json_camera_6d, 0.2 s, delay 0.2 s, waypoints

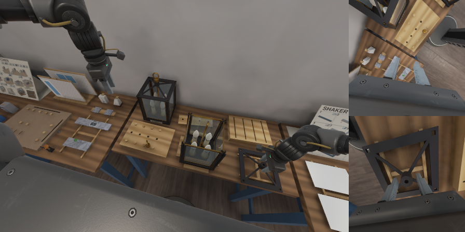R 473 260 687, 0 62 79, 23 -77 60, 48. L -280 -124 573, 0 62 79, 10 78 -61, 38. Base. Head 14 52. Camera 769, 0 -62 -79
{"right": {"position": [0.473, 0.260, 0.687], "rotation": [-0.974, -0.179, 0.142, 0.229, -0.766, 0.601], "gripper": 0.048}, "left": {"position": [-0.280, -0.124, 0.573], "rotation": [0.995, -0.081, 0.063, 0.103, 0.782, -0.615], "gripper": 0.038}, "base": [0.000, 0.000, 0.000], "head": [0.249, 0.907]}

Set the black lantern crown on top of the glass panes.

{"right": {"position": [0.473, 0.260, 0.687], "rotation": [-0.974, -0.177, 0.141, 0.226, -0.768, 0.599], "gripper": 0.019}, "left": {"position": [-0.280, -0.124, 0.573], "rotation": [0.995, -0.084, 0.059, 0.102, 0.783, -0.614], "gripper": 0.038}, "base": [0.000, 0.000, 0.001], "head": [0.244, 0.906]}
